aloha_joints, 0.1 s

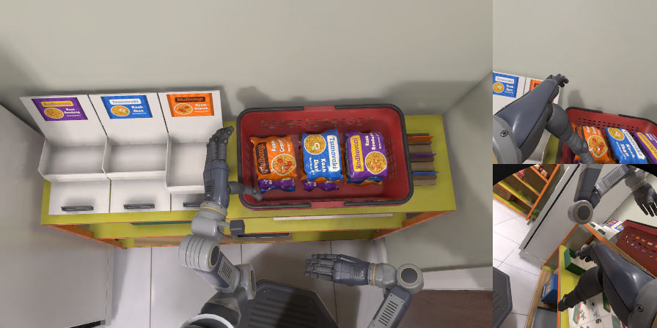R joints 71 -14 -51 100 54 -114 -100, 287 -48 728, -3 50 -87, -6 86 50, 96, tips 15 -12 123, 21 106 124, 4 106 125, -13 107 122, -28 104 102. L joints -5 30 26 137 18 -91 34, 476 218 1074, 67 -52 -53, -73 -57 -36, 96, tips 15 36 107, 21 -129 107, 4 -130 109, -13 -130 105, -30 -122 87. Torso joints 494. Base. Camera 207 163 2061, 26 5 -96, 21 -98 0
[-0.091, 0.516, 0.458, 2.394, 0.322, -1.590, 0.594, 1.00, 0.015, 0.036, 0.107, 0.021, -0.129, 0.107, 0.004, -0.130, 0.109, -0.013, -0.130, 0.105, -0.030, -0.122, 0.087, 1.247, -0.249, -0.883, 1.748, 0.943, -1.989, -1.750, 1.00, 0.015, -0.012, 0.123, 0.021, 0.106, 0.124, 0.004, 0.106, 0.125, -0.013, 0.107, 0.122, -0.028, 0.104, 0.102, 0.494, 0.000, 0.000, 0.000]

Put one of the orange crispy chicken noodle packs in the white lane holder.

[-0.071, 0.566, 0.453, 2.335, 0.337, -1.629, 0.580, 1.00, 0.015, 0.031, 0.111, 0.021, -0.124, 0.111, 0.004, -0.125, 0.113, -0.013, -0.125, 0.109, -0.029, -0.120, 0.089, 1.247, -0.248, -0.884, 1.746, 0.943, -1.987, -1.750, 1.00, 0.015, -0.012, 0.123, 0.021, 0.106, 0.124, 0.004, 0.106, 0.125, -0.013, 0.107, 0.122, -0.028, 0.104, 0.102, 0.494, 0.000, 0.000, 0.000]
